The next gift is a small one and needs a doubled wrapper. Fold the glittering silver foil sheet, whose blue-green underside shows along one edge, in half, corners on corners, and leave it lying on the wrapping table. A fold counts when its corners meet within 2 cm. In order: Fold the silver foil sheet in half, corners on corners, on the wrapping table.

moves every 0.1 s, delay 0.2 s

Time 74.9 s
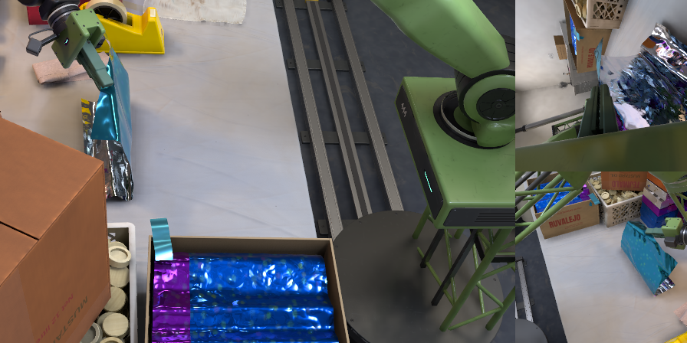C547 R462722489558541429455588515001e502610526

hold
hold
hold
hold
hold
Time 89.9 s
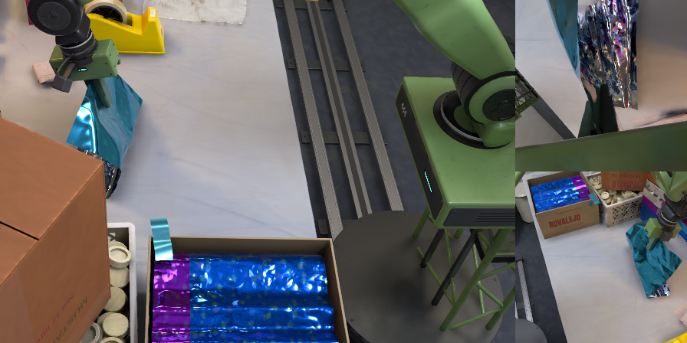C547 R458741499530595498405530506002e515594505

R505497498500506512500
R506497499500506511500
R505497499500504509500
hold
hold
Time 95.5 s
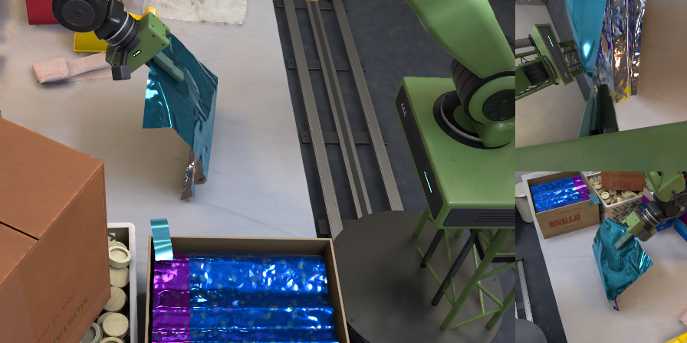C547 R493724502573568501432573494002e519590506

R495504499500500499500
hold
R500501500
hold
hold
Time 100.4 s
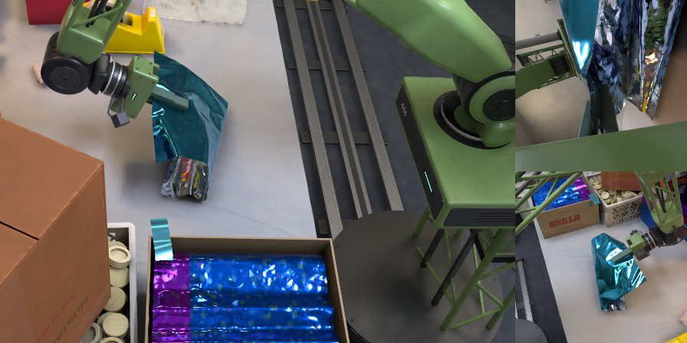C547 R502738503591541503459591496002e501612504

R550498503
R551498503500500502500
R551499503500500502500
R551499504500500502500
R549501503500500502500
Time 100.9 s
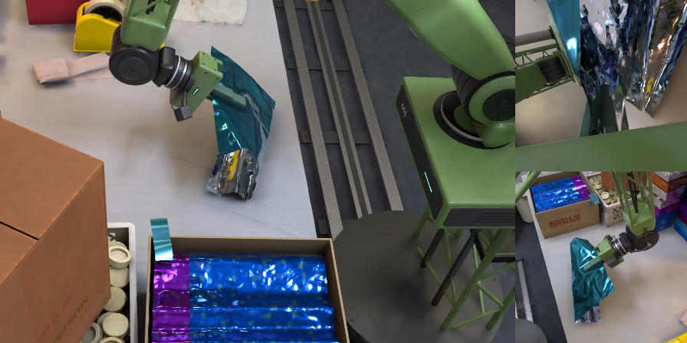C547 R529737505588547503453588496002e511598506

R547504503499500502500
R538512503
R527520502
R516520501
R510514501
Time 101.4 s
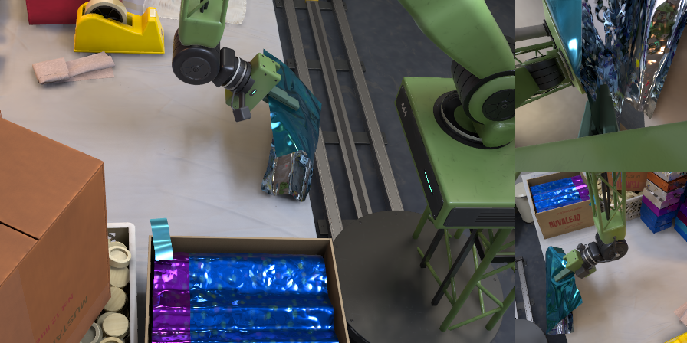C547 R554739508586550502450586495002e516593507

R505507501
hold
hold
hold
hold
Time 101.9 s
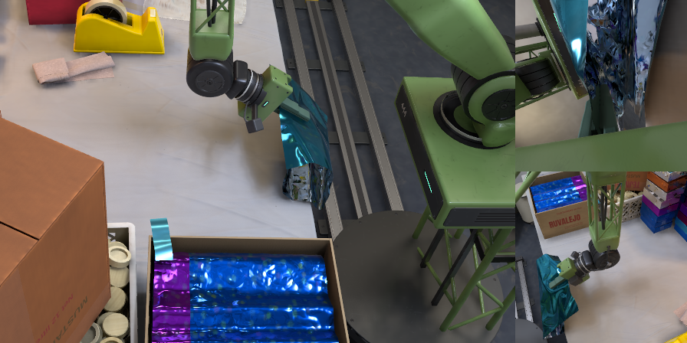C547 R560745508587550502450587495002e511598507

hold
hold
hold
hold
hold
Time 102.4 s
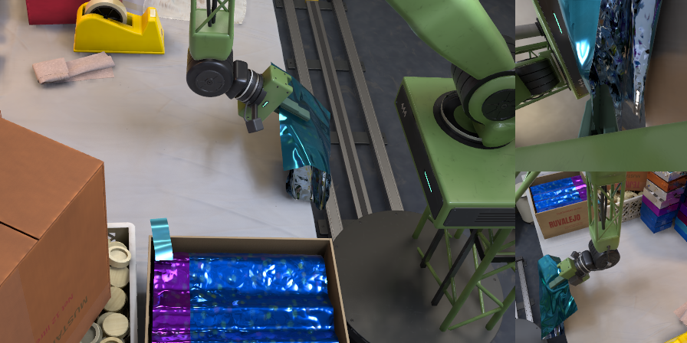C547 R560745508587550502450587495002e511598507

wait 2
R508500500500499500500
R517501501501498499500
R526502502501498499500
R529504502500498499500
R525512502500497499500
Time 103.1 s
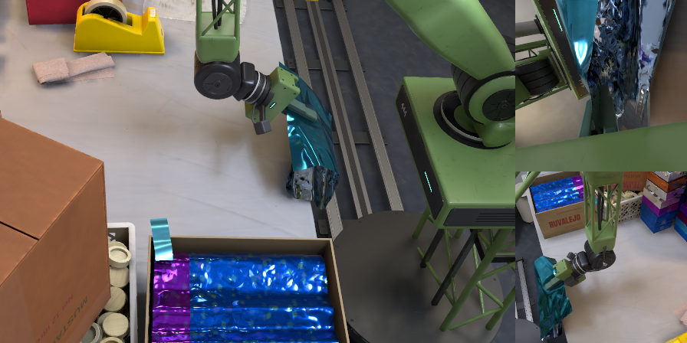C547 R564745509587549504451587495002e511598507

R515522501500497500500
R504529500
R496531500499500502500
R484528499499501504500
R475520498500503505500
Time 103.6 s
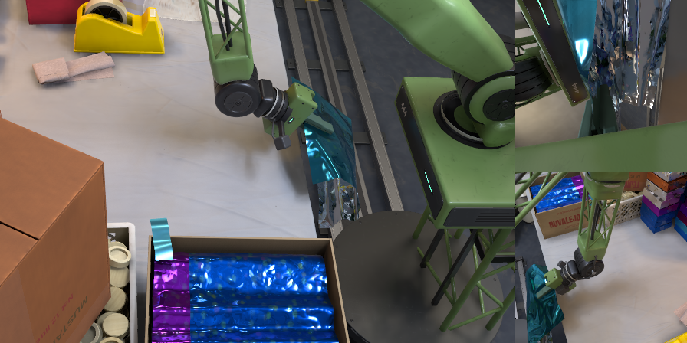C547 R573755510587548507452587493002e503608504

R468512497500503505500
R466507498500503505500
R465504498
R465503498500501502500
R465502497
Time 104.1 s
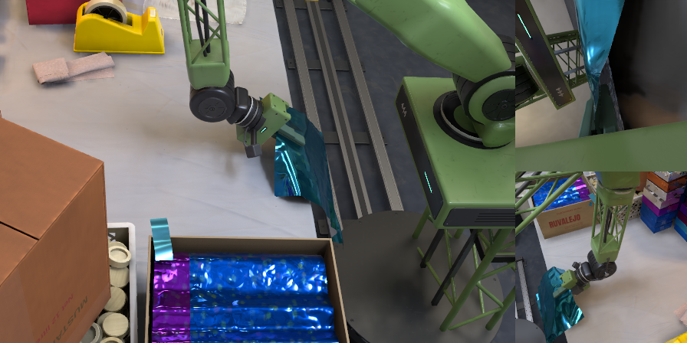C547 R558764508583555503445583495002e499613506

R466500498
R466501498
R468501498
R475500498
R483500499
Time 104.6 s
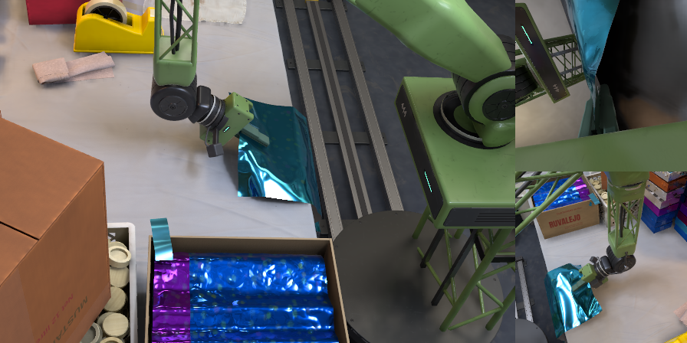C547 R539764506583556503444583495002e499614505

R491501500
hold
R500500500
hold
hold
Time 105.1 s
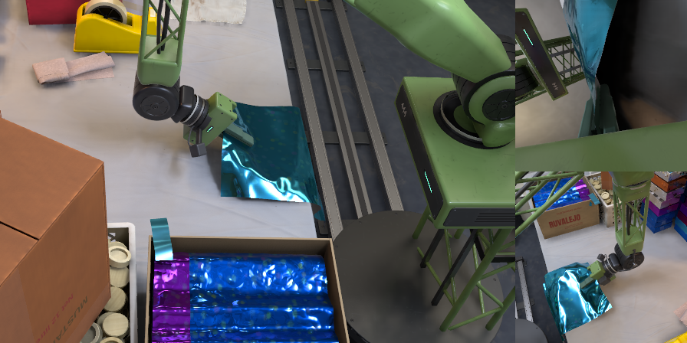C547 R533764506583556503444583495002e498615505

hold
hold
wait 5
R493501500
R485501499499500501500
R479502499
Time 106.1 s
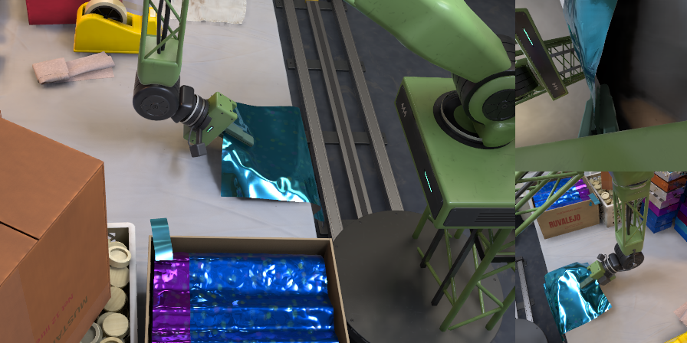C547 R533764506583556503444583495002e499615505

R477502499500500502500
R476502498
R477501498
R477502498500500501500
R477501499500500502500
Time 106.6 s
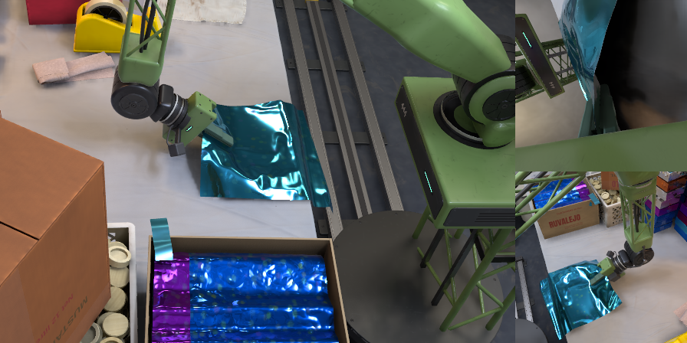C547 R521765505582558502443582494002e498616505

R477500499
R477500499
R476501498
R477500498
R477500499
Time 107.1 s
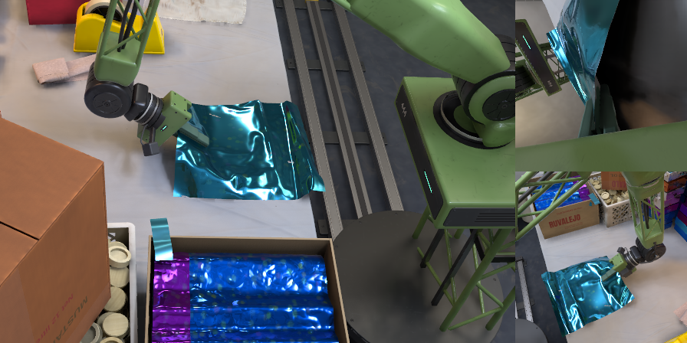C547 R509765504581559502441581494002e496619504

R477500499
R477500499500499500500
R477500498
R477500498
R477500499
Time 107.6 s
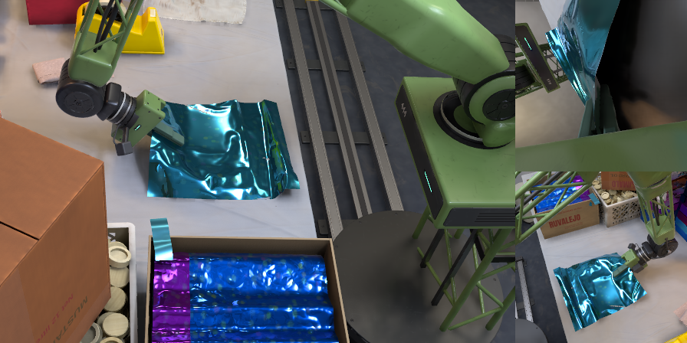C547 R496765502581559503442581494002e494623504

R477500499
R478500499
R481500499
R485500499
R492499500
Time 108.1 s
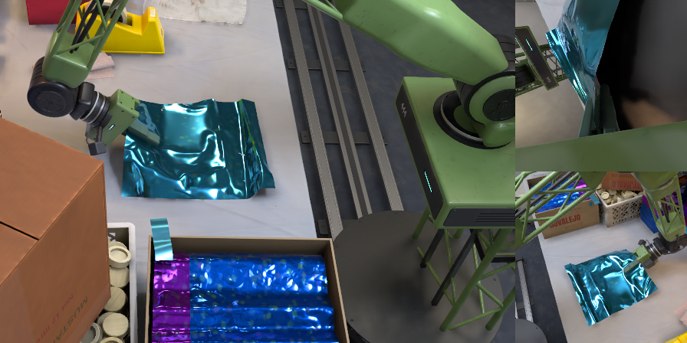C547 R484765501581559503442581494002e491628503

R497500500
hold
R500500500500499500500
hold
R500500500
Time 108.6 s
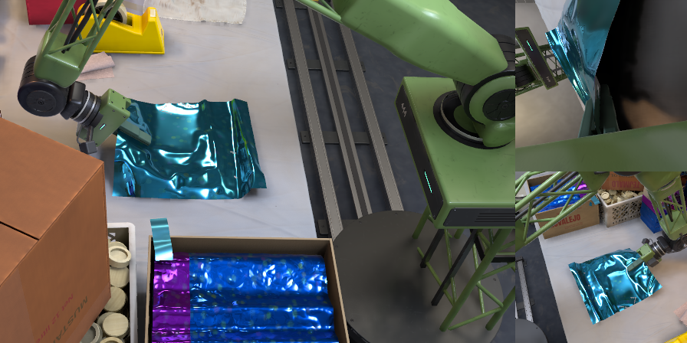C547 R481765501581559503442581494002e490629503

hold
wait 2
R501496500500500503500
R501491500500499506500
R502486500500499509500
R502486500500499511500
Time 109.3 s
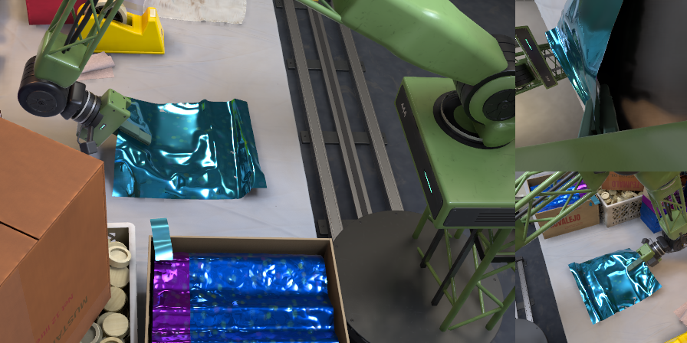C547 R481765501580560504441580493002e491628503

R502487501501499509500
R501490501501499506500
R499496500500499503500
hold
R500500500
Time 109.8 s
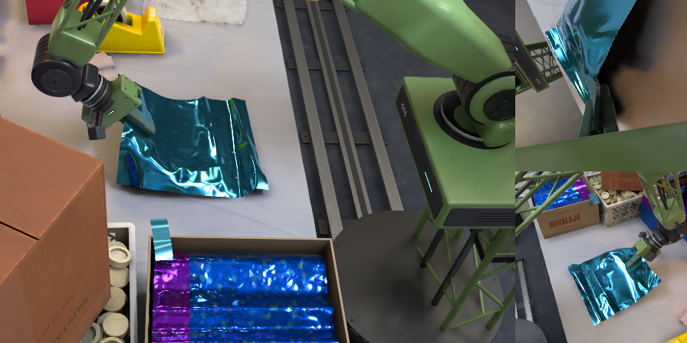C547 R482758501570572506429570492002e499614502

hold
hold
hold
hold
hold
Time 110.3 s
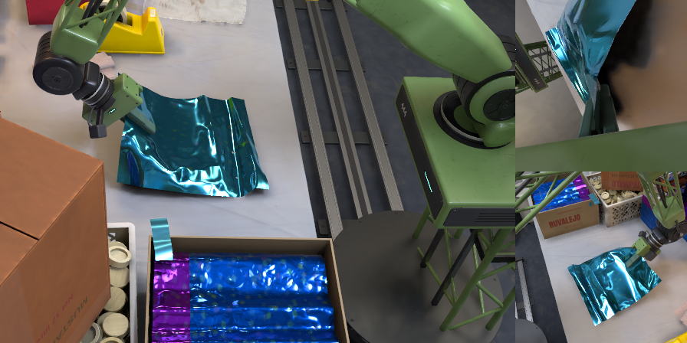C547 R482758501569572506429569492002e499614502

hold
R500500500500500500540
R500500500500500500540
R500500500500500500540
R500500500500500500540
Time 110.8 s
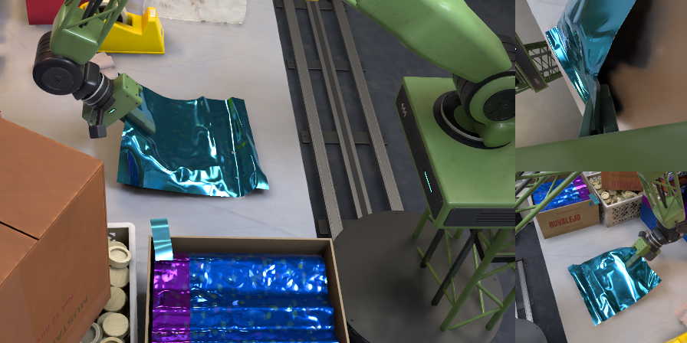C547 R482758501569572506429570492003e499614502

R500500500500500500540
R500500500500500500538
hold
hold
hold
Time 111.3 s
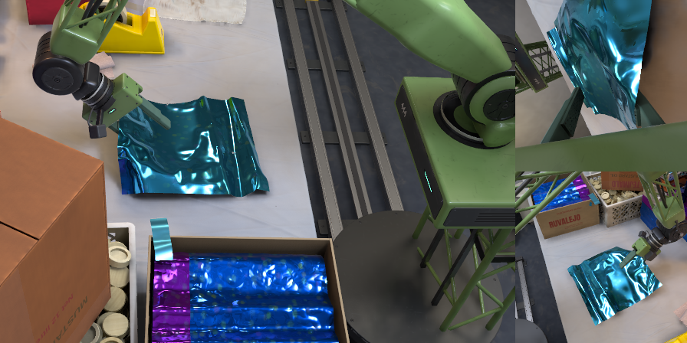C547 R482758501569572506429570492070e499614502

hold
hold
R496501500500500504500
R490503499500500509500
R486504499500500513500
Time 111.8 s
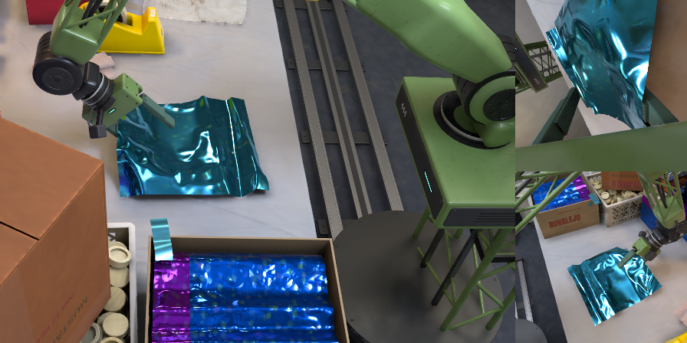C547 R482758501569572506429570492079e499614502

R483505499500499516500
R481504499500499516500
R480503499500499515500
R477502499499500513500
R476500499499500510500
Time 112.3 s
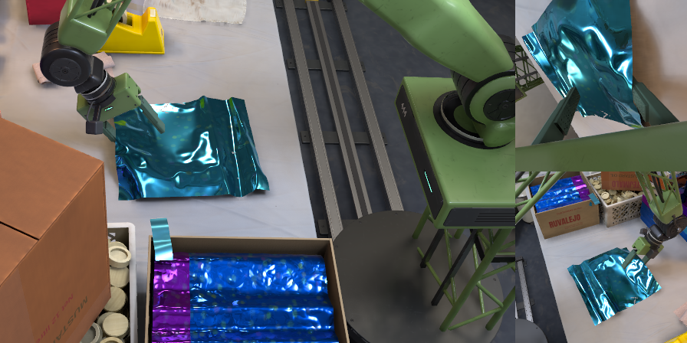C547 R474760500551586505415551490079e504608502

R474499499500500508500
R474498498500500507500
R478497498499500506500
R483496499499500505500
R490498500
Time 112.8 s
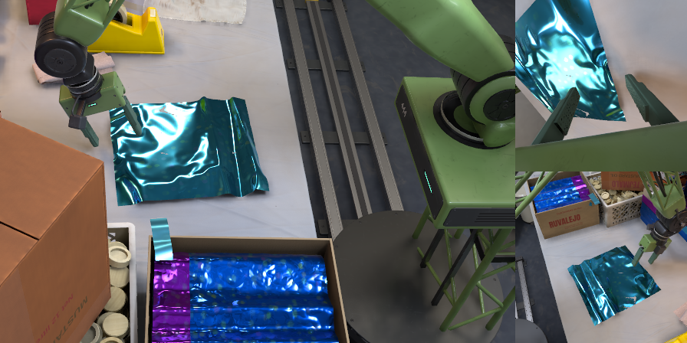C547 R461760499535594504407535490079e505606502

R496499500
hold
hold
R508497497500499502472
R516494494500499504500
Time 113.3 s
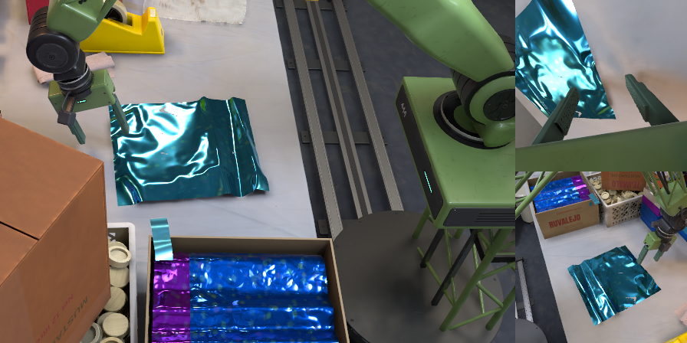C547 R456759499531595503405531489079e505605502

R526490490500499506500
R533491487499498507500
R539493483499498508500
R542496482499498508500
R543501481499498508500
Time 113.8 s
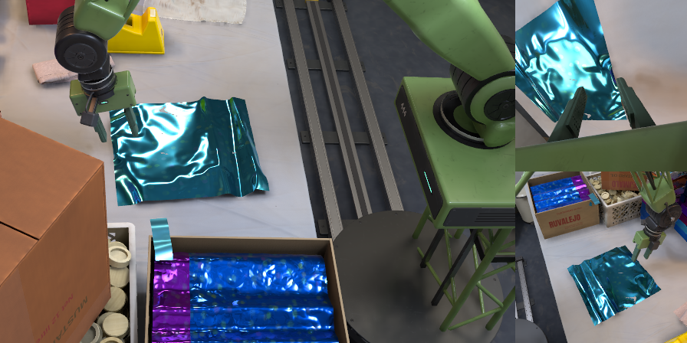C547 R467756495523597503404523487051e513596500

R544503481499498508500
R543508481499498508500
R541512481499498508500
R533518485499498506500
R525521489499499504500
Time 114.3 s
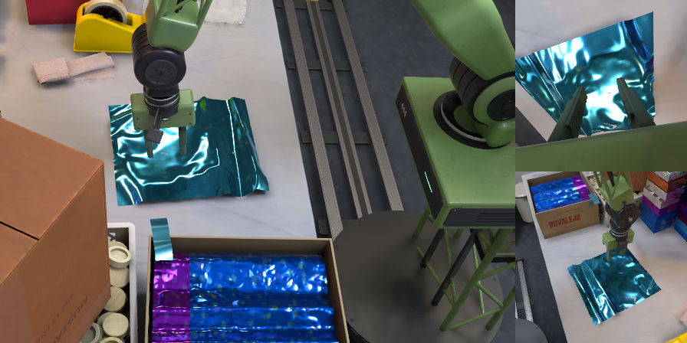C547 R490756486507600501402507483051e525585492

R513521494
R506517497500500501500
R501513499
R501509500
R500507500
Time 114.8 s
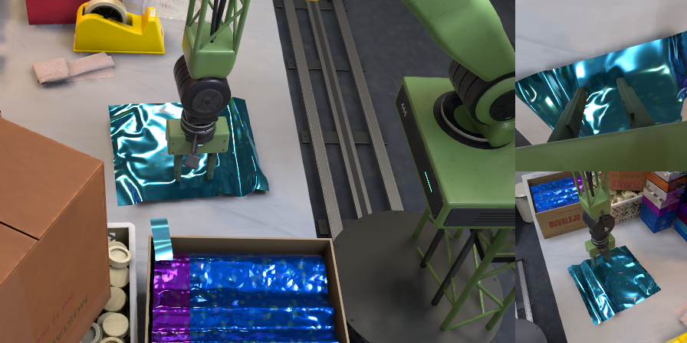C547 R501766481500600500402500481051e522589486

R500507500
R500504500
hold
hold
hold
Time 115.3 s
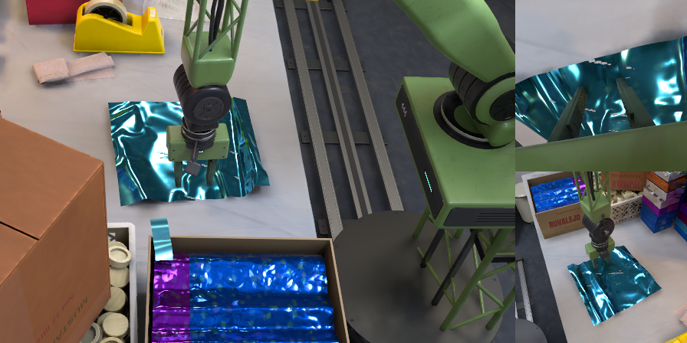C547 R502770481500600500402500481051e519592485

hold
hold
hold
hold
R499504500500500500490
R499505500500500500490
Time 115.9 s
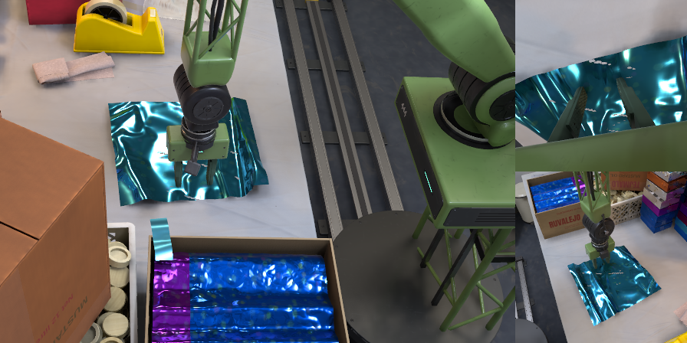C547 R502770481500600500402500481051e519592485

R500506500500500500490
R500504500500500500490
R500504500
hold
hold
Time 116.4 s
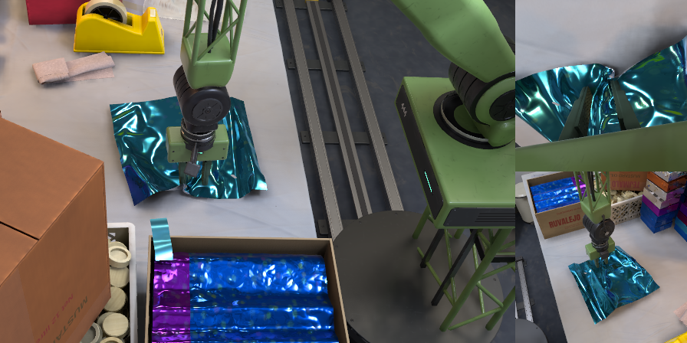C547 R501770481500600500402500481031e519593485

hold
hold
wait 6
R500501501500500500521
R500500501
R500499500
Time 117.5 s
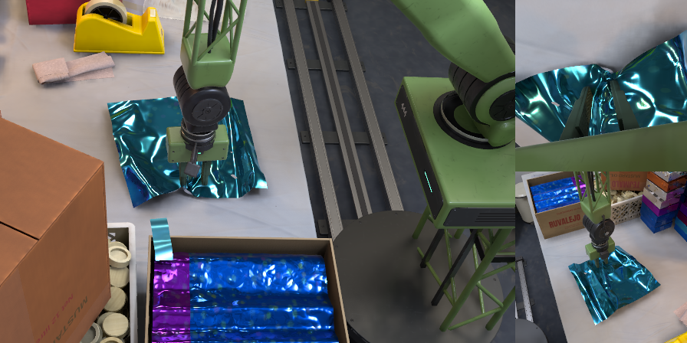C547 R502770481500600500402500481031e519593485

R500499500
R500497500
R500491500
R500482503
R499478507
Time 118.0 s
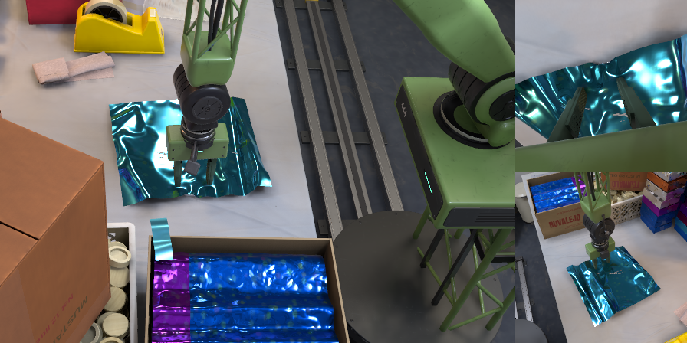C547 R502769481500600500402500481052e521591485

R497480513
R496485516
R497492512
R499497504
hold
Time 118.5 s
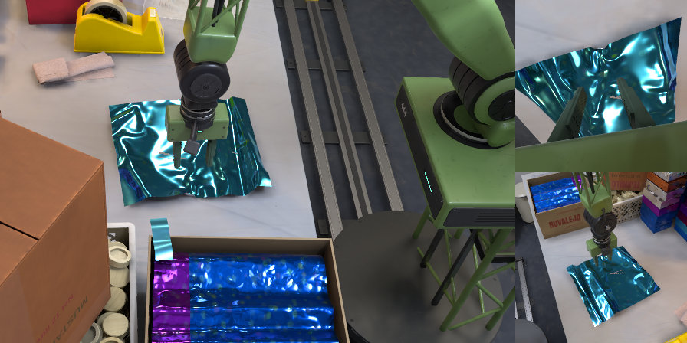C547 R500760486500600500402500481052e527584491

hold
R498501507500500500540
R496503515500500500540
R494504523500500500540
R493504527500500500540
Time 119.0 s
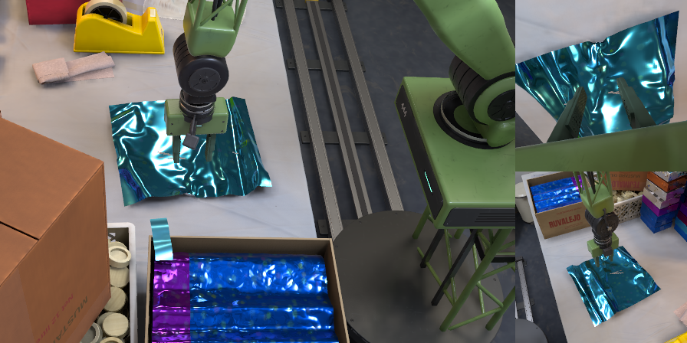C547 R500759488500600500402500481052e527583493

R493504528500500500529
R493504527
R495503522
R497502516
R498501508
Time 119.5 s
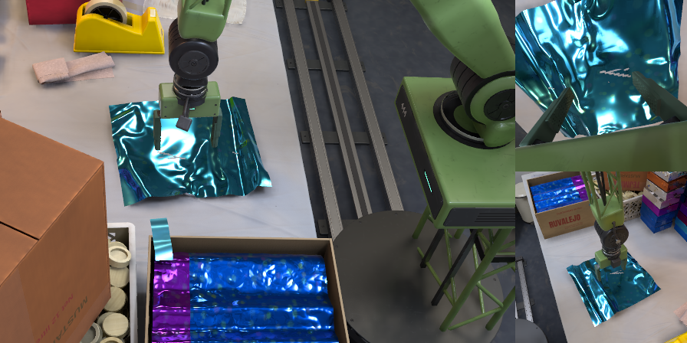C547 R495761503500600500402500481104e523586506

R499501502
hold
hold
R500501507
R499503513
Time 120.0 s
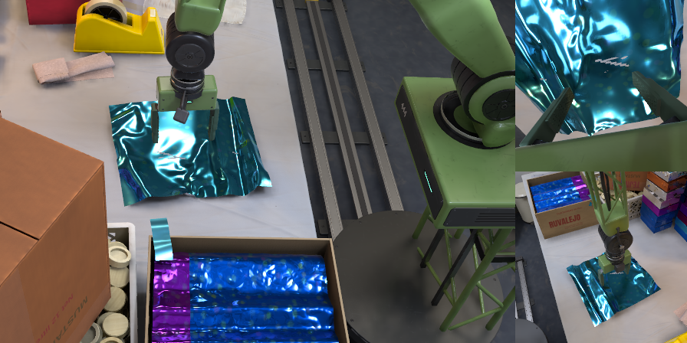C547 R495762506500600500402500481104e522586507

R499507516
R499510513
R499510508
R500508503
R500507500
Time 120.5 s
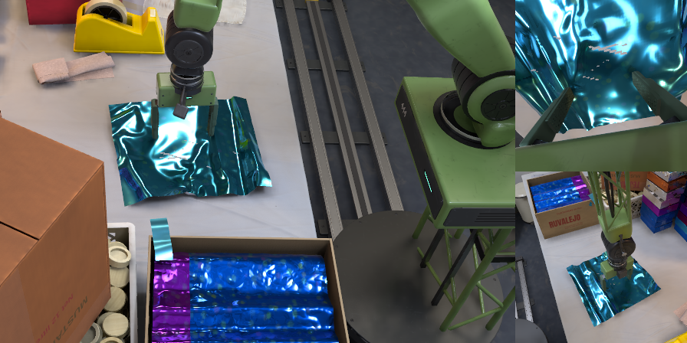C547 R494765511500600500402500481104e520588512

R500506500
R500504500
hold
hold
hold
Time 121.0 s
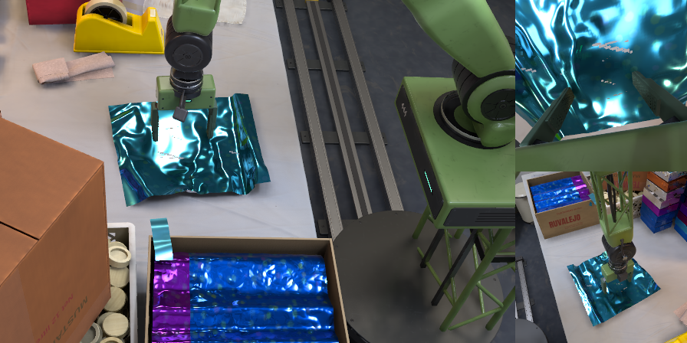C547 R494767512500600500402500481103e517591512

hold
R500504500500500500490
R500506500500500500490
R500506500500500500490
R500504500500500500490
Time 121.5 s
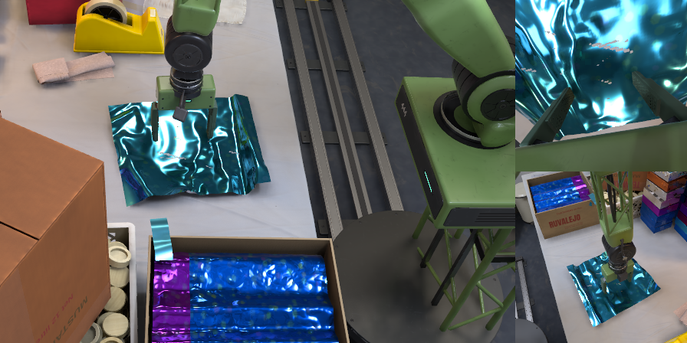C547 R494767512500600500402500481102e517591512

hold
R500503500
hold
hold
hold
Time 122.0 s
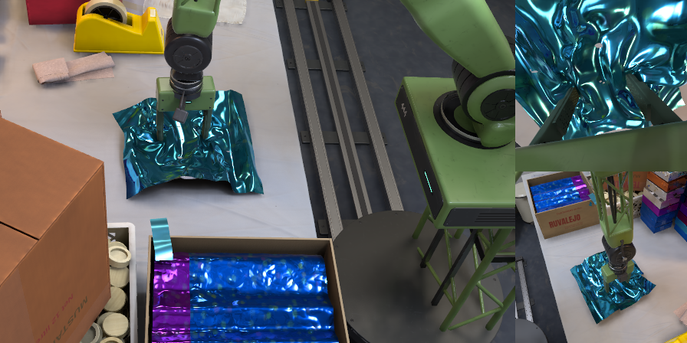C547 R494768512500600500402500481083e517592512

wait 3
R500501500500500500521
R500500500
R500500500
R500501500
R500500500
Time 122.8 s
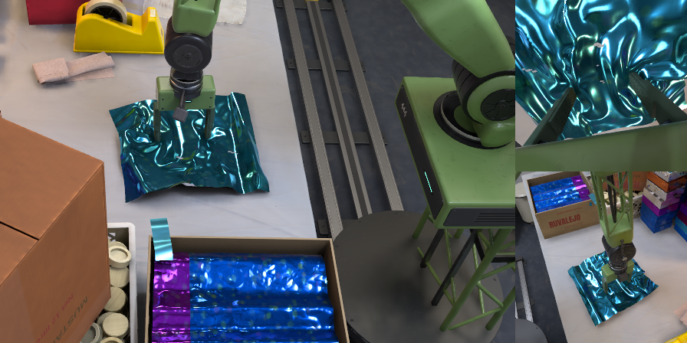C547 R494767512500600500402500481100e517591512

R500496500
R501490500
R502484500
R504485500
R506489500
